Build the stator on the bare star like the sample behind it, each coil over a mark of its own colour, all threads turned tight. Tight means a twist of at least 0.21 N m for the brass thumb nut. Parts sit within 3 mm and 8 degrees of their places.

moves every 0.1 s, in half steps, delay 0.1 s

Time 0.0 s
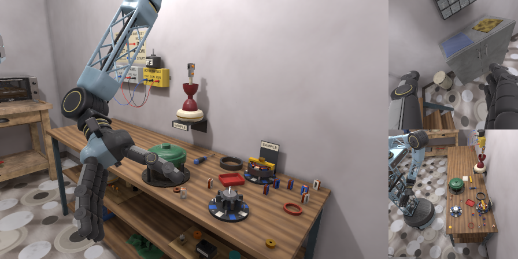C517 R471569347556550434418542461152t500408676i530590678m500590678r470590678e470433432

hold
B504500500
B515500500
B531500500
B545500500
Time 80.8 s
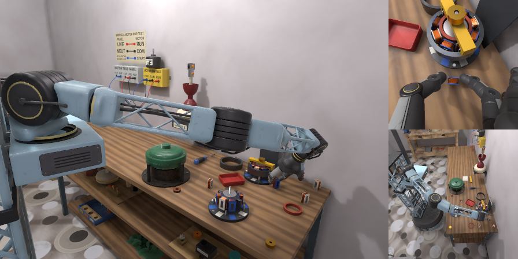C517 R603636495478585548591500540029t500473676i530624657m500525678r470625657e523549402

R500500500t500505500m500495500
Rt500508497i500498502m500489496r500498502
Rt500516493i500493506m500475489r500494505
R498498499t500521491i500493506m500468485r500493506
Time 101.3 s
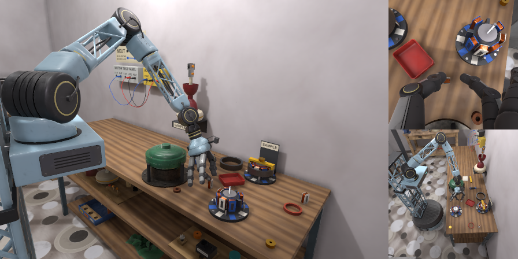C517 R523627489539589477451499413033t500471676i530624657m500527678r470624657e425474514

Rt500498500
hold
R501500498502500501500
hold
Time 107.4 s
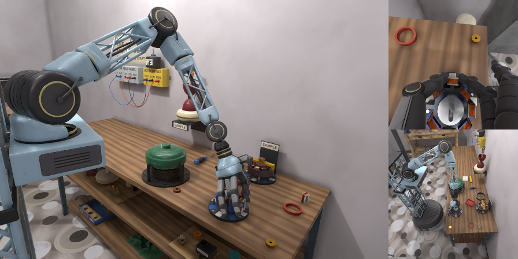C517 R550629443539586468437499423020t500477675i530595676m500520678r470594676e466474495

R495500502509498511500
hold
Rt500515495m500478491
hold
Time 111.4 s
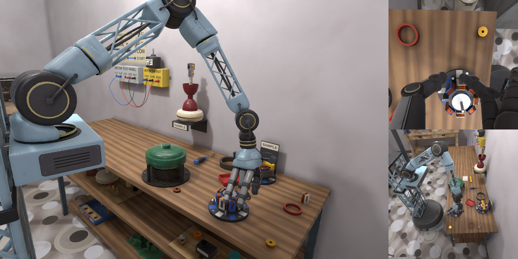C517 R561621445514598486430500429029t500473676i530624657m500526678r470621660e482461468

R598492527495518496500
R602498531495518496500
R599502532497518497500e528574524
R600504528498518495500e534576512
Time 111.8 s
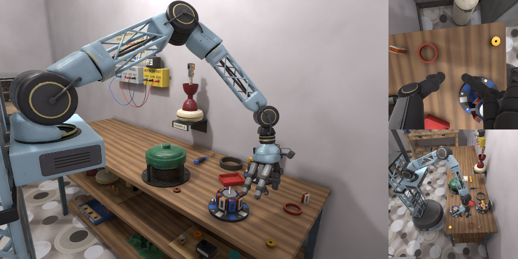C517 R580620451513597481421499439038t500469676i530624657m500530679r470621660e485474477

R601508526498518495500e538582507
R598514529497518497500e541594504
R598518529497518497500e544600494
R597522527496518494500e545604486
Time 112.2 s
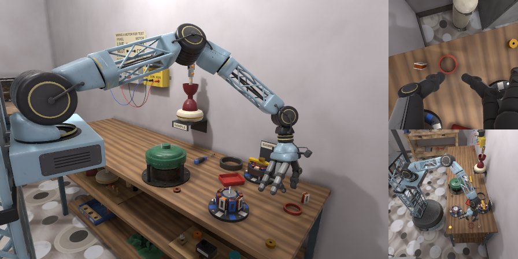C517 R600621457512597477414499450038t500469676i530624657m500530679r470621660e493491478

R589522524498516495500
R579522523498514495500
R570520518499512497500
R558518516499508497500
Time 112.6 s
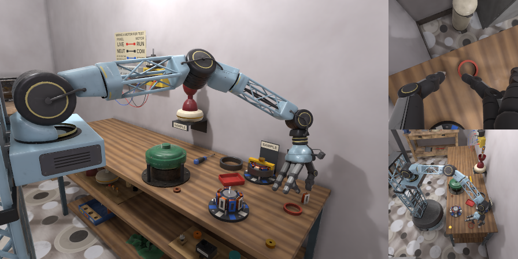C517 R617625461511596473408499460038t500469676i530624657m500530679r470621660e502512474

R543514511501506498500
hold
hold
R500498500
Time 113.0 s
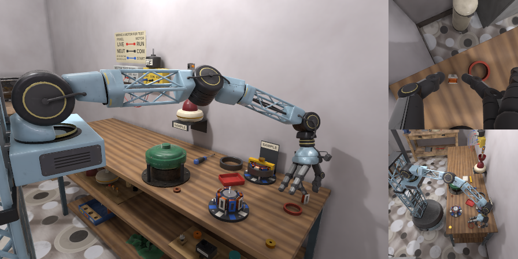C517 R624628463510596473407499464038t500469676i530624657m500530679r470621660e509527465

R500498500501500498500
R502500501
hold
hold
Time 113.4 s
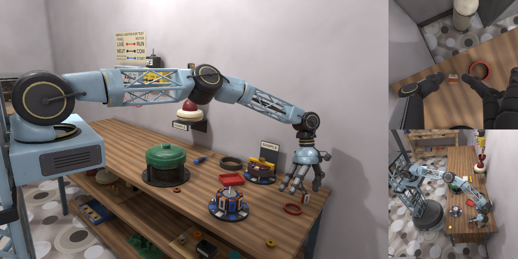C517 R625628463511596473407500464038t500469676i530624657m500530679r470621660e508526466

hold
R496506505500496500500
R492516510500494500500
R492530510
R496536505t500502500m500497500r500503497
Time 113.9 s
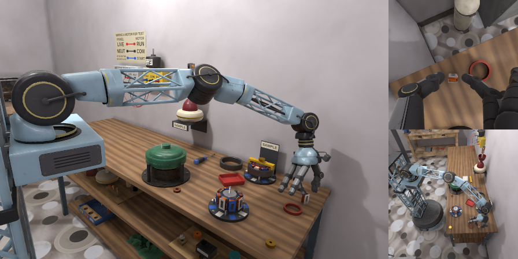C517 R624629464511596473408500462038t500469676i530624657m500530679r470621660e508526467

R500532500500498500500t500505500m500494500
R500520500t500505500
R499508502t500505500m500494500r500504496
Rt500505500m500494500
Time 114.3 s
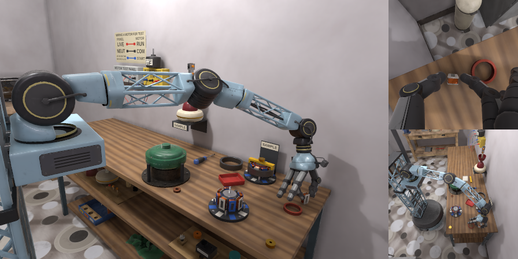C517 R623635465511596473408500461030t500472676i530624657m500525679r470620661e508530466

Rt500503499m500495498
Rt500510497i500495504m500485494r500502498
Rt500516494i500493506m500475489r500498502
R498498499t500517493i500492506m500475489r500494504
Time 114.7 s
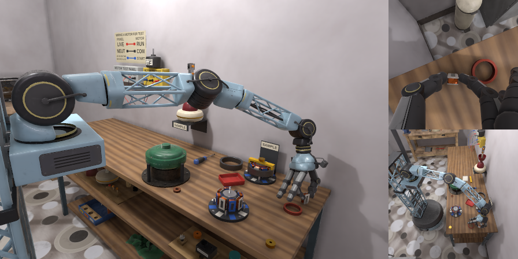C517 R623636465512596473408500460022t500476676i530623658m500521678r470620662e508530467

R492488499500494500500t500517493i500492506m500475489r500493505
R483478500498486499500t500517494i500492506r500493505
R468474502498474499500i500492505r500492505
R453478501498466499500i500492505r500492505
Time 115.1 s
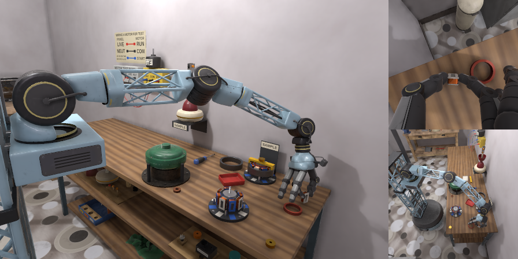C517 R622634465513596474410500456020t500477675i530613666m500520677r470612667e506525469

R443480499498458499500i500492505r500493504
R435478499496452499500i500492505r500493504
R428478501496446499500t500516494i500492505m500475490
R424478499496444499500i500493503r500495502
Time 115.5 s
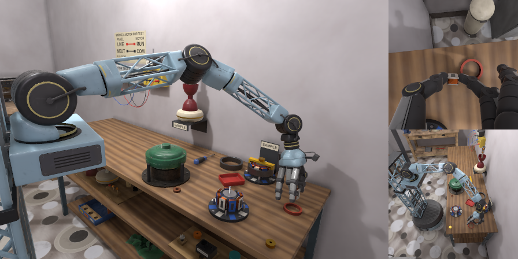C517 R612630465521595477426500433020t500477675i530603672m500520677r470603673e497506479

R424478499496442499500
R425484497498442499500i500497501m500476490r500497501
R424488499498442499500t500515494i500498501r500497501
R423494497499442497500
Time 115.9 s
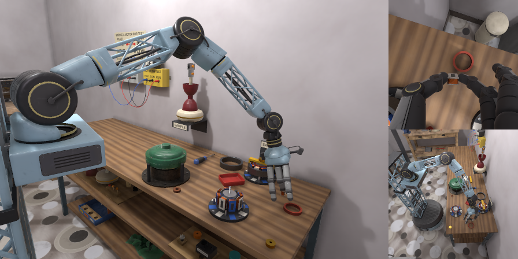C517 R597626466531594485459500409020t500477675i530596675m500520678r470597675e490483477

R424498499499442497500r500498501
R425500497501442498500m500477491
R427502498501442498500
R427504498503442499500
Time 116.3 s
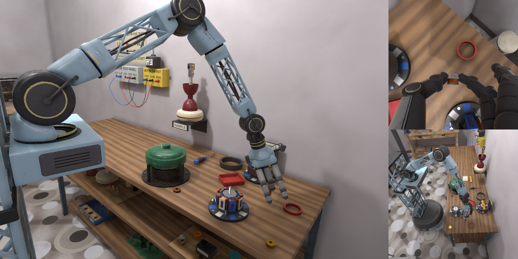C517 R584625465537593496494498400020t500477675i530595676m500520678r470595676e490466462

R427506498503442499500
R429508497503442499500
R429508497504440499500
R429508499504440499500
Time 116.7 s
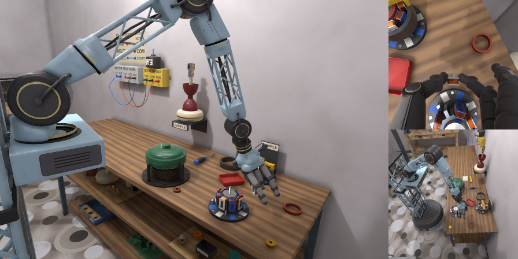C517 R567626466538592513539497408020t500477675i530595676m500520678r470595676e495458440

R434508496504444499500e526502388
R446508498504456499500
R465506498504470501500
R482504498501484503500
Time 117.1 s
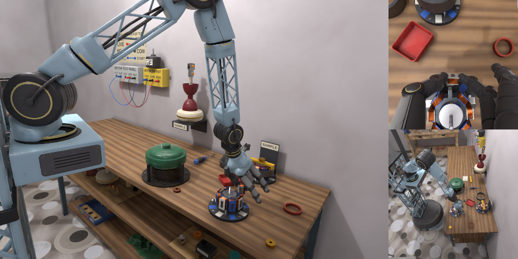C517 R553627466532591528570497429020t500477675i530595676m500520678r470595676e499457420

R495504496501494503500
hold
hold
hold
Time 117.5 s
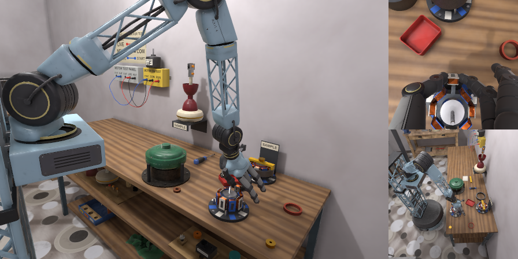C517 R551628466529591531575498434020t500477675i530595676m500520678r470595676e501458415

hold
hold
hold
R499498497500502500500
R496496494503504499500
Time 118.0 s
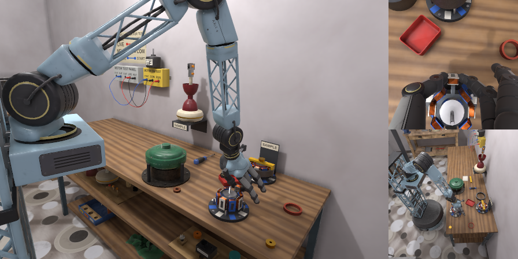C517 R551628466529591531575498434020t500477675i530595676m500520678r470595676e501458414

R494496492
R494498492
R496500494
R495502496
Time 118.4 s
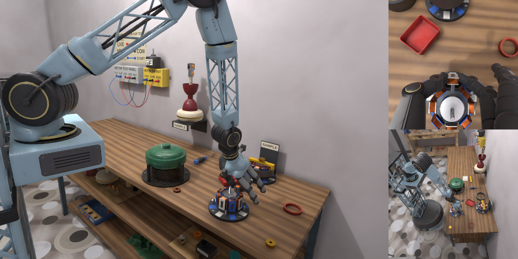C517 R550627464530590531574499433020t500477675i530595676m500520678r470595676e501457413

R497506497497500501500
R499510497497500503500
R498508499494500506500
R499504497488500511500t500514495
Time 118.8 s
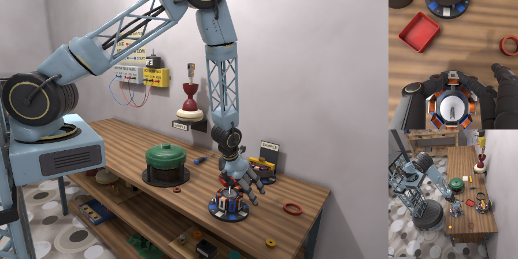C517 R550629464529591530574499433020t500477675i530595676m500521678r470595676e501458414

R497500497485500514500
R498500499485500514500
R498498499489500509500
hold
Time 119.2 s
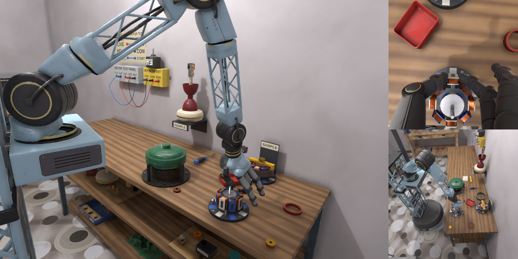C517 R549629463521595521574499433020t500477675i530595676m500521678r470595676e499457420

hold
hold
Rt500510496m500482493
Rt500504499m500494498
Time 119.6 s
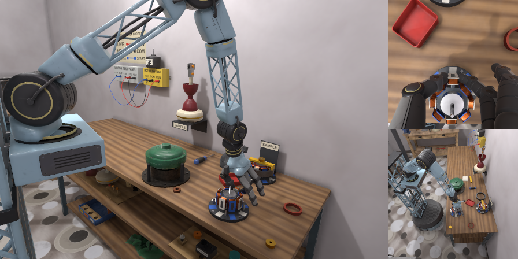C517 R549629463520596520574498433020t500477675i530595676m500521678r470595676e499456423

Rt500499500m500501500
hold
Rt500499500
Rt500499500m500500499
Rt500497500m500502500
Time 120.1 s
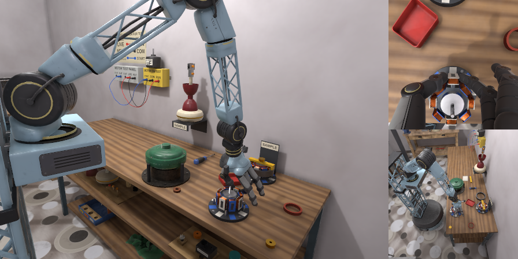C517 R549629463520596520574498433024t500476675i530595676m500523678r470595676e499456423

R500498500t500498500i500502499m500501500r500502499
R502492501499498502500t500494500i500506497m500505500r500506497
R504486506499496504500t500498500i500512494m500501500r500512494
R511490512496498505500i500512494m500499500r500512494
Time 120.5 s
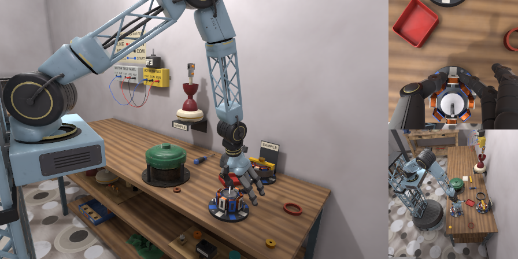C517 R549629463520596520575498433029t500473675i530597675m500525678r470597675e499456422

R516502516493500508500i500524483m500498500r500524483
R517512519492500510500t500504500m500496500
R514518515493500508500m500496500
R508512509t500504500i500505496r500505496
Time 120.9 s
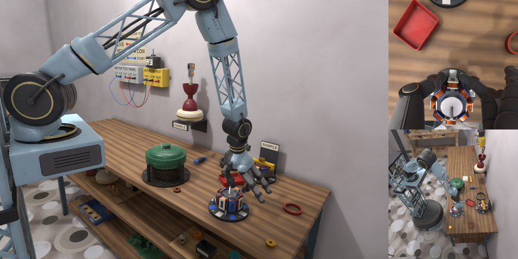C517 R551628465515597517575499434030t500472675i530616664m500524678r470616664e499458424

R502504505497500501500t500500501m500499500
Rt500505499i500498502m500492497r500498502
Rt500501500i500500501m500499500r500500501
Rt500504500m500499501
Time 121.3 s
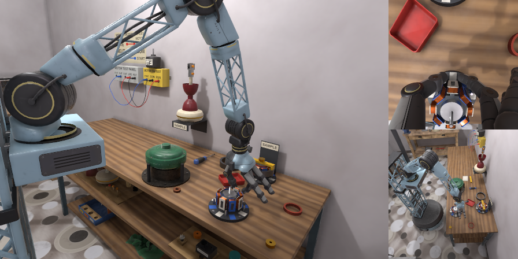C517 R553630467512598514575500434021t500475676i530624657m500519677r470624657e500460427

Rt500506498i500498501m500493498r500498502
Rt500500501i500499500m500500501r500499500
R499500497t500501500m500498500r500501499
R494500494t500499501i500503497m500504501r500503497
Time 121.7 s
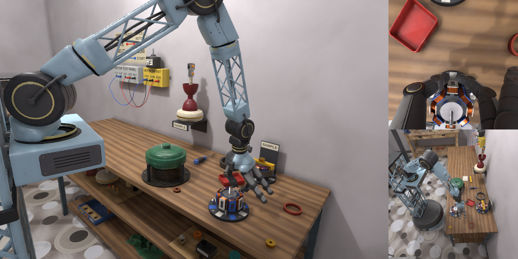C517 R553630467513598514575500434012t500480675i530620661m500515677r470622659e500460427

R489500488i500503497
R486500485i500503497
R486500485i500503497
R489500488i500504497
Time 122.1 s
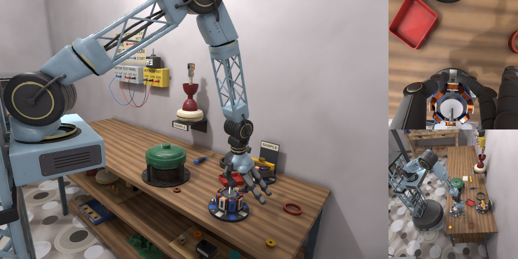C517 R551630465513598514575500434016t500479676i530617663m500518678r470622659e500459426

R494500492
R498500495i500505495
Ri500505496
Rt500501500i500505496
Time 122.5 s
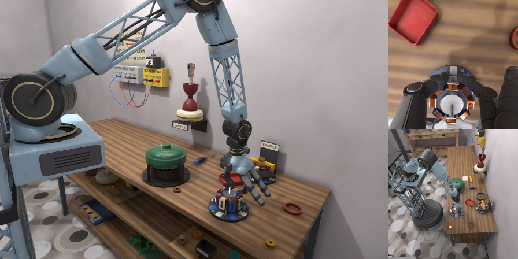C517 R550630463513598514575500434017t500479676i530619662m500519678r470622659e499458425

hold
R498500499i500504496
Ri500502498
Rt500501500
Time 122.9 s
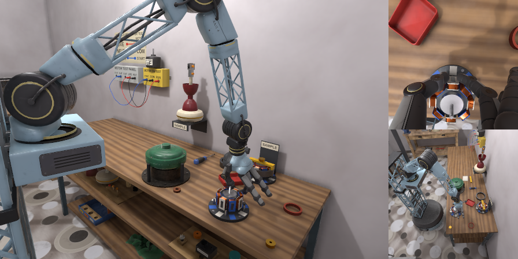C517 R549630463513598514575500434017t500479676i530623658m500519678r470622659e499458425

R502490505m500500501
R507474515501502498500
R511466542503510497500m500499500
R511474573506520494500
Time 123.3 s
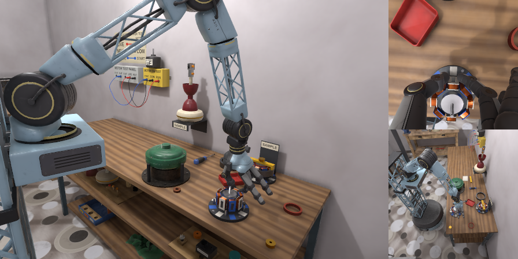C517 R550628464513598514575500434017t500479676i530625657m500519678r470622659e498457426

R510486599510526491500t500497500m500503500
R510494607509530486500t500493500m500507500
R509496603509530486500t500490500m500510500
R507498597506528487500t500489500m500511500
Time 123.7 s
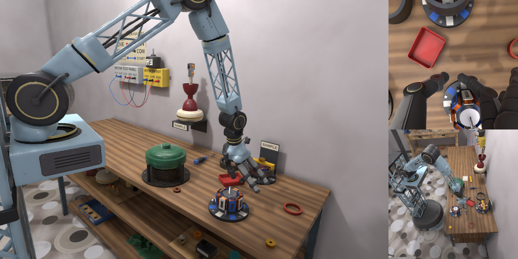C517 R552624479519597517565500424019t500478676i530625657m500520678r470622659e493455440

R507498589506526487500t500488500m500511500
R507500585506524487500t500488500m500511500
R506500582505522487500t500488500m500511500
R506502580504522489500t500488500m500511500
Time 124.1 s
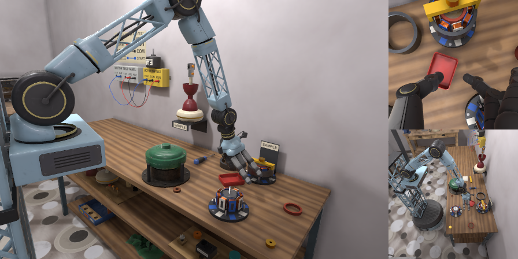C517 R554624501531593517547500412048t500464676i530625657m500535678r470622659e484458462

R506500580502522488500t500488500m500511500
R507502578502524488500t500488500m500512500
R507502578503522486500t500487500m500512500
R508504577503522486500t500487500m500512500
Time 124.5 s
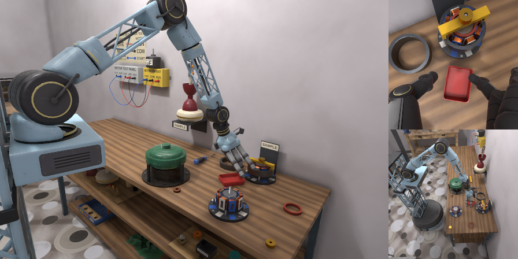C517 R555624517540590514532500405075t500450676i530625657m500549678r470622659e471464483

R508504575503522486500t500488500m500511500
R507506578500522487500t500488500m500511500
R506508580500522487500t500488499m500511499e400582599
R507512583501524485500t500488499m500511499e400596593
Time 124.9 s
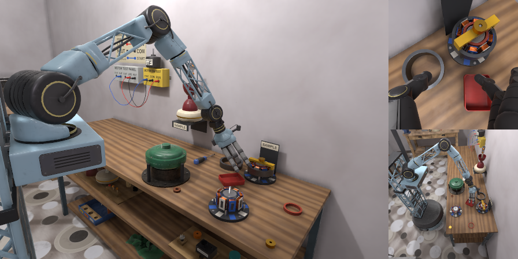C517 R557625533549587509518500402104t500436676i530625657m500563679r470622659e454475503

R508518581501524485500t500487500m500511500
R506522580499522485500t500488500m500511500
R505528565498518489500t500488500m500511500
R502530543499512491500t500489500m500511500
